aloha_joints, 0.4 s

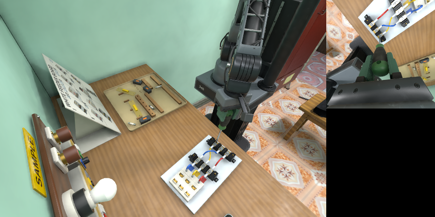R joints -37 9 116 0 54 -32, 368 232 1016, 2 1 -100, 94 -35 2, 31. Torso joints 498. Base. Camera 796 447 1484, -41 -56 -72, -81 58 0
[-0.649, 0.157, 2.022, -0.008, 0.944, -0.557, 0.33, 0.498, 0.000, 0.000, 0.000]

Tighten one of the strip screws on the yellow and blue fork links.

[-0.641, 0.138, 2.004, 0.010, 0.977, -1.014, 0.23, 0.498, 0.000, 0.000, 0.000]
